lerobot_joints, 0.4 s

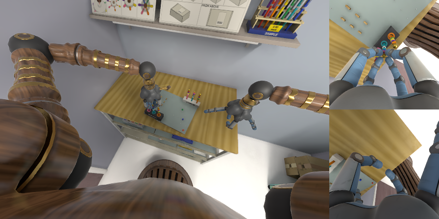R joints 71 95 -107 132 82 -73 -106, 493 -320 991, 0 0 -100, -98 22 0, 18, tips 0 -19 163, 146 0 157, 0 19 163, -146 0 158. L joints 50 96 -106 129 84 -74 148, 519 180 998, 0 1 -100, -36 -93 0, 16, tips 0 18 179, 18 0 179, -1 -18 179, -18 0 179. Torso joints 390. Base. Camera 105 13 1620, 53 11 -84, 19 -98 0
{"right_j1.pos": 70.6, "right_j2.pos": 95.3, "right_j3.pos": -107.2, "right_j4.pos": 132.0, "right_j5.pos": 82.3, "right_j6.pos": -73.5, "right_j7.pos": -105.9, "right_grip.pos": 9, "right_thumb_x.pos": 0.0, "right_thumb_y.pos": -19.1, "right_thumb_z.pos": 163.3, "right_index_x.pos": 145.9, "right_index_y.pos": -0.2, "right_index_z.pos": 157.3, "right_middle_x.pos": -0.3, "right_middle_y.pos": 18.9, "right_middle_z.pos": 162.6, "right_ring_x.pos": -145.8, "right_ring_y.pos": -0.2, "right_ring_z.pos": 157.5, "left_j1.pos": 50.3, "left_j2.pos": 95.6, "left_j3.pos": -105.9, "left_j4.pos": 129.0, "left_j5.pos": 84.0, "left_j6.pos": -74.3, "left_j7.pos": 147.6, "left_grip.pos": 8, "left_thumb_x.pos": 0.0, "left_thumb_y.pos": 17.9, "left_thumb_z.pos": 178.7, "left_index_x.pos": 17.8, "left_index_y.pos": -0.3, "left_index_z.pos": 178.7, "left_middle_x.pos": -0.6, "left_middle_y.pos": -17.7, "left_middle_z.pos": 178.7, "left_ring_x.pos": -17.9, "left_ring_y.pos": 0.2, "left_ring_z.pos": 178.8, "t1.pos": 389.5, "forward.pos": 0.0, "left.pos": 0.0, "turn_left.pos": 0.0}

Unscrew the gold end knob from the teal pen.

{"right_j1.pos": 70.6, "right_j2.pos": 95.3, "right_j3.pos": -107.1, "right_j4.pos": 132.0, "right_j5.pos": 82.4, "right_j6.pos": -73.5, "right_j7.pos": -105.9, "right_grip.pos": 9, "right_thumb_x.pos": 0.0, "right_thumb_y.pos": -19.2, "right_thumb_z.pos": 163.3, "right_index_x.pos": 146.0, "right_index_y.pos": -0.3, "right_index_z.pos": 157.3, "right_middle_x.pos": -0.3, "right_middle_y.pos": 19.0, "right_middle_z.pos": 162.6, "right_ring_x.pos": -145.2, "right_ring_y.pos": -0.2, "right_ring_z.pos": 158.2, "left_j1.pos": 49.8, "left_j2.pos": 97.1, "left_j3.pos": -106.8, "left_j4.pos": 129.1, "left_j5.pos": 84.5, "left_j6.pos": -72.7, "left_j7.pos": 103.1, "left_grip.pos": 8, "left_thumb_x.pos": 0.0, "left_thumb_y.pos": 17.2, "left_thumb_z.pos": 178.7, "left_index_x.pos": 18.4, "left_index_y.pos": -0.3, "left_index_z.pos": 178.8, "left_middle_x.pos": -0.6, "left_middle_y.pos": -17.7, "left_middle_z.pos": 178.8, "left_ring_x.pos": -17.9, "left_ring_y.pos": 0.2, "left_ring_z.pos": 178.9, "t1.pos": 388.8, "forward.pos": 0.0, "left.pos": 0.1, "turn_left.pos": 0.0}
